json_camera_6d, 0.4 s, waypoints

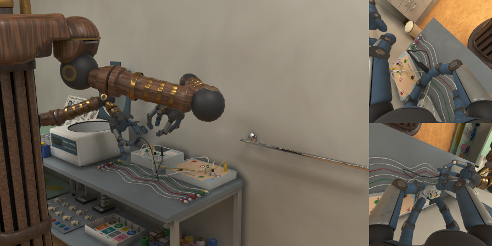R -119 23 1808, -49 67 56, -12 -69 72, 45, tips 0 -32 179, 33 0 179, 0 32 179, -32 0 179. L -239 104 1899, 52 80 -30, -69 18 -70, 0, tips 0 8 163, 116 0 177, 0 -8 163, -116 0 177. Base. Camera 755, -1 -97 -24
{"right": {"position": [-0.119, 0.023, 1.808], "rotation": [-0.862, -0.287, -0.418, -0.119, -0.686, 0.718], "gripper": 0.045, "thumb": [0.000, -0.032, 0.179], "index": [0.033, 0.000, 0.179], "middle": [0.000, 0.032, 0.179], "ring": [-0.032, 0.000, 0.179]}, "left": {"position": [-0.239, 0.104, 1.899], "rotation": [0.503, -0.578, -0.643, -0.687, 0.183, -0.703], "gripper": 0.000, "thumb": [0.000, 0.008, 0.163], "index": [0.116, 0.000, 0.177], "middle": [0.000, -0.008, 0.163], "ring": [-0.116, 0.000, 0.177]}, "base": [0.000, 0.000, 0.000]}

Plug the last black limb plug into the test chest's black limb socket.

{"right": {"position": [-0.175, 0.026, 1.813], "rotation": [-0.856, -0.434, -0.280, 0.118, -0.691, 0.713], "gripper": 0.044, "thumb": [0.000, -0.032, 0.179], "index": [0.032, 0.000, 0.179], "middle": [0.000, 0.032, 0.179], "ring": [-0.032, 0.000, 0.179]}, "left": {"position": [-0.240, 0.105, 1.900], "rotation": [0.505, -0.573, -0.646, -0.687, 0.187, -0.702], "gripper": 0.000, "thumb": [0.000, -0.010, 0.146], "index": [0.116, 0.000, 0.176], "middle": [0.000, 0.018, 0.137], "ring": [-0.117, 0.000, 0.176]}, "base": [0.000, 0.000, 0.000]}
